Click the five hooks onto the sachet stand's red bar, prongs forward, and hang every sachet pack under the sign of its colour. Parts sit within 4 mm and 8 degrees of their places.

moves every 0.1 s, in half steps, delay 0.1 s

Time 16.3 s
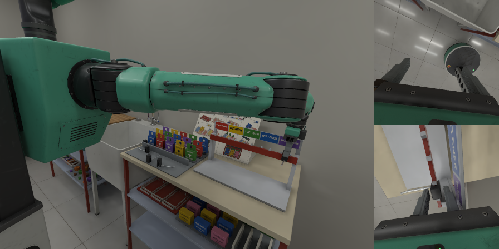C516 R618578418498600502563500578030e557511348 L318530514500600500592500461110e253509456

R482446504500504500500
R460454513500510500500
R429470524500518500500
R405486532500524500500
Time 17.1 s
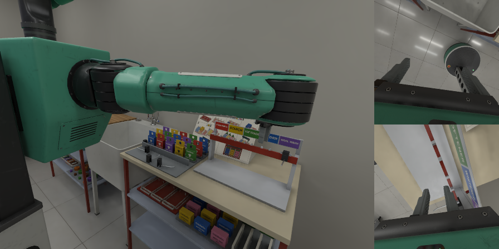C516 R591567427500600502580499560030e556510341 L318530514500600500592500461110e253509456

R388504534499528502500
R389510532500528500500e503492513 Le501502503
R390518526500530500500
R389522523500530500500
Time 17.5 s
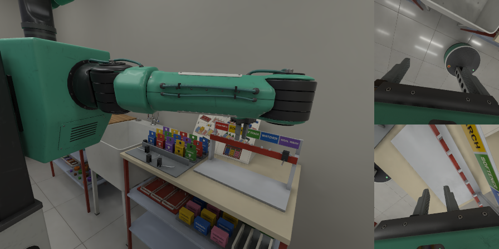C516 R568569435500600501590499543030e556510342 L318530514500600500592500461110e253509456

R391530520499528502500
R391530520501528503500
R391532520499528502500
R392532518500528500500e507494551
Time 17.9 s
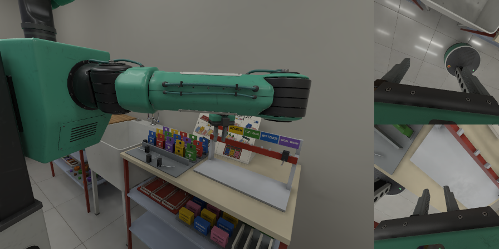C516 R545575439500600501597500523030e557509346 L318530514500600500592500461110e253510456

R392532518500528500500e508494558
R392530518500530500500e506496571
R392532518499530502500e506502575
R391532520499530502500e503504585
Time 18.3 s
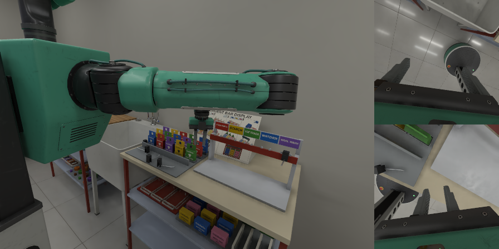C516 R522582444501600500600499503030e559509358 L318530514500600500592500461110e253510457

R393532519499528502500e499504594 Le501498503
R393534519500528500500e495508601
R395538520500520500500e488514606 Le500494500
R395546520502512501500e481520612
